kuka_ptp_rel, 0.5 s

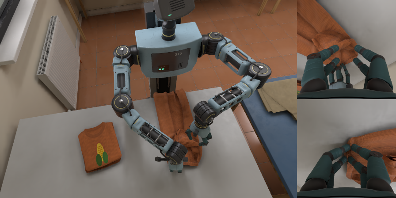R joints 83 12 -90 56 86 -84 -126, 582 -66 825, 1 3 -100, -98 17 0, 0, tips 19 2 130, 19 17 130, -19 10 132, -19 -6 132. L joints 94 27 -91 96 86 -88 -68, 494 61 909, 13 0 -99, 73 68 10, 36, tips 19 26 131, 19 -26 131, -19 -26 131, -19 26 131. Torso joints 617. Base. Camera 760 -165 1753, -53 2 -84, 14 99 -6

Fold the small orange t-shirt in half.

L: PTP_REL {A1 -0.81, A2 2.47, A3 1.00, A4 -5.82, A5 2.11, A6 -1.74, A7 2.61}
